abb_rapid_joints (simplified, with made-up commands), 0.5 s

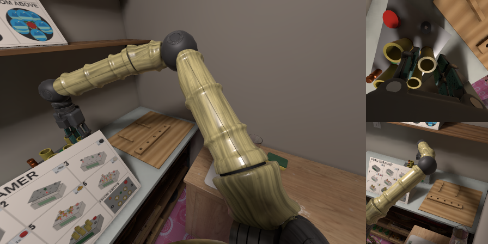R joints 124 15 57 87 -54 -72 97, 782 42 159, -1 0 -100, -65 -76 1, 45. Torso joints 536. Base. Camera 121 -54 573, 66 -50 -56, -60 -80 0
MoveAbsJ [123.7,15.3,56.7,87.4,-53.9,-72.1,96.5], v10, fine, tool0;
g_MoveTo 45.2;
Set_torso [535.7];
Set_base [0.0,0.0,0.0];

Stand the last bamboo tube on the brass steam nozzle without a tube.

MoveAbsJ [125.2,15.3,57.2,86.4,-52.4,-74.0,94.7], v60, fine, tool0;
g_MoveTo 62.2;
Set_base [0.0,0.1,0.0];
